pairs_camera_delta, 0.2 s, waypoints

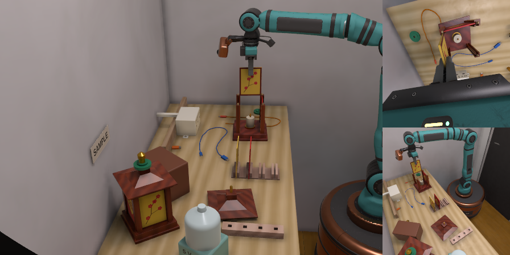R 255 -237 1848, 6 89 46, -11 46 -88, 3. Camera 1723, -5 -89 -46

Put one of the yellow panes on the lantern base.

position x=+5 y=+85 z=+45 grip=-3
